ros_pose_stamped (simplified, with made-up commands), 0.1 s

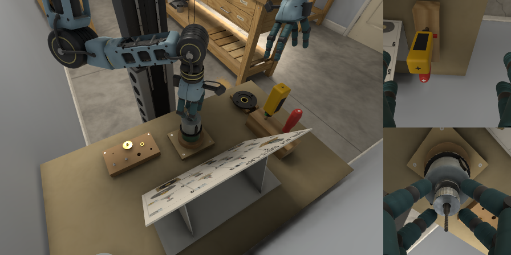R 338 -133 993, 0 1 -100, 49 -87 -1, 28, tips 19 -23 131, 19 22 130, -19 21 131, -19 -19 130. L 426 183 1122, 30 -4 -95, 15 99 0, 112, tips 19 66 131, 19 -66 131, -19 -66 131, -19 66 131. Base. Camera 631 -408 1442, -43 42 -80, 67 74 2
right_pose: {position: {x: 0.3385, y: -0.1327, z: 0.9931}, orientation: {x: -0.968, y: -0.251, z: 0.001, w: 0.003}}
right_gripper: {position: 0.0284}
right_thumb: {thumb_x: 0.0186, thumb_y: -0.0230, thumb_z: 0.1309}
right_index: {index_x: 0.0186, index_y: 0.0216, index_z: 0.1304}
right_middle: {middle_x: -0.0186, middle_y: 0.0208, middle_z: 0.1307}
right_ring: {ring_x: -0.0186, ring_y: -0.0194, ring_z: 0.1301}
left_pose: {position: {x: 0.4256, y: 0.1834, z: 1.1221}, orientation: {x: 0.073, y: 0.985, z: -0.011, w: 0.154}}
left_gripper: {position: 0.1117}
left_thumb: {thumb_x: 0.0186, thumb_y: 0.0661, thumb_z: 0.1311}
left_index: {index_x: 0.0186, index_y: -0.0661, index_z: 0.1310}
left_middle: {middle_x: -0.0186, middle_y: -0.0661, middle_z: 0.1310}
left_ring: {ring_x: -0.0186, ring_y: 0.0661, ring_z: 0.1310}
base: {forward: 0.0000, left: 0.0000, turn_left: 0.000}

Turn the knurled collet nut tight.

right_pose: {position: {x: 0.3386, y: -0.1316, z: 0.9936}, orientation: {x: -0.968, y: -0.251, z: 0.001, w: 0.002}}
right_gripper: {position: 0.0378}
right_thumb: {thumb_x: 0.0186, thumb_y: -0.0263, thumb_z: 0.1312}
right_index: {index_x: 0.0186, index_y: 0.0263, index_z: 0.1308}
right_middle: {middle_x: -0.0186, middle_y: 0.0245, middle_z: 0.1308}
right_ring: {ring_x: -0.0186, ring_y: -0.0275, ring_z: 0.1310}
left_pose: {position: {x: 0.4257, y: 0.1848, z: 1.1218}, orientation: {x: 0.073, y: 0.985, z: -0.012, w: 0.154}}
left_index: {index_x: 0.0186, index_y: -0.0662, index_z: 0.1310}
base: {forward: 0.0000, left: 0.0001, turn_left: 0.000}
